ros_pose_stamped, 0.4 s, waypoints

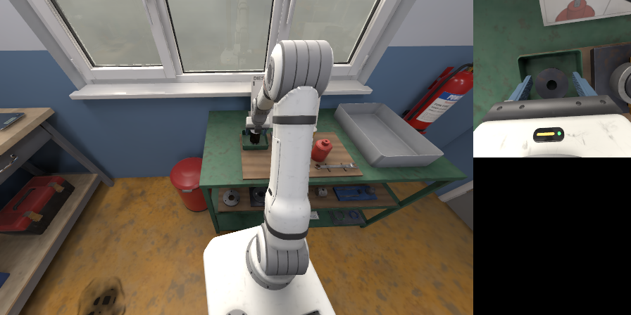R 621 -127 73, 32 -7 -94, -23 -97 0, 82. Camera -1 131 640, 63 -16 -76, -24 -97 0
pose: {position: {x: 0.6209, y: -0.1272, z: 0.0730}, orientation: {x: 0.979, y: -0.115, z: 0.168, w: 0.018}}
gripper: {position: 0.0818}

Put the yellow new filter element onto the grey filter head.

pose: {position: {x: 0.5831, y: -0.1431, z: 0.1735}, orientation: {x: 0.976, y: -0.136, z: 0.171, w: 0.023}}
